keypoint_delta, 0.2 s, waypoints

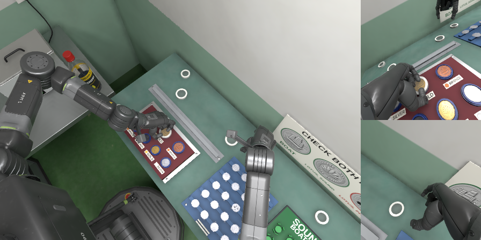R 175 828 266, -18 97 16, 65 0 76, 48, tips 15 4 124, 15 90 124, 6 43 74, -10 40 66, -21 39 59. L -144 894 326, 15 97 -21, -83 1 -57, 9, tips 18 -29 102, 18 -63 104, 6 -44 67, -10 -40 60, -21 -40 54. Base. Camera 911, -8 92 39, 100 9 0

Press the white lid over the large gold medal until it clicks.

R501500501499500499499500499t500500500i500500500m500500499r500500500l500500500 L500511501492499496503500504t499503504i499494503m500500498r500500499l500500499 B500500500
